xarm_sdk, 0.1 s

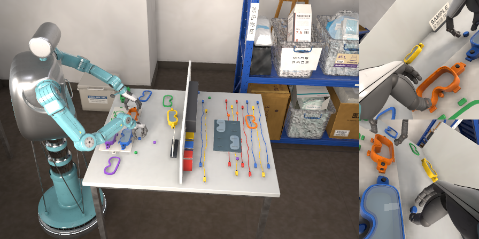R 498 -117 24, 0 1 -100, 92 39 0, 30, tips 15 24 124, 21 69 125, 4 69 125. L 510 135 60, 1 1 -100, -93 38 0, 53, tips 15 -13 124, 21 -81 125, 4 -81 125. Base. Camera 195 -1877 1483, 24 76 -60, 95 -30 1
right.set_servo_cartesian([497.9, -117.4, 24.3, 179.9, -0.3, 113.2])
right.set_gripper_position(265)
right.move_thumb(15.0, 24.4, 124.1)
right.move_index(21.3, 69.3, 125.5)
right.move_middle(4.0, 69.3, 125.1)
left.set_servo_cartesian([510.4, 134.7, 60.5, -179.8, 0.8, -112.0])
left.set_gripper_position(472)
left.move_thumb(15.2, -12.6, 124.3)
left.move_index(21.0, -81.0, 125.1)
left.move_middle(4.0, -80.8, 125.4)
base.move(0.0, 0.0, 0.0)

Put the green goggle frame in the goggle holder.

right.set_servo_cartesian([498.3, -116.5, 16.3, 179.9, -0.3, 113.2])
right.set_gripper_position(178)
right.move_thumb(15.0, 29.4, 124.0)
right.move_index(21.3, 64.3, 125.5)
right.move_middle(4.0, 64.3, 125.1)
left.set_servo_cartesian([510.4, 191.3, 64.5, -179.9, 0.7, -112.1])
left.set_gripper_position(481)
left.move_thumb(15.2, -12.0, 124.3)
left.move_index(21.0, -81.4, 125.1)
left.move_middle(4.1, -80.6, 125.4)
base.move(-0.1, -0.1, 0.0)
